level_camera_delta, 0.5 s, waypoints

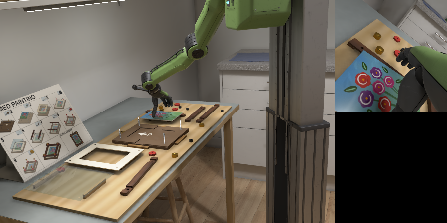R -80 596 1896, 3 100 5, 43 -6 90, 96, tips 15 -29 114, 21 122 113, 4 123 115, -13 123 111. Base. Camera 648, -2 30 95, 100 7 0

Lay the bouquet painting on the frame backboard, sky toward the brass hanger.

R499516500497500502500t500500500i500500500m500500500r500500501 B500500500
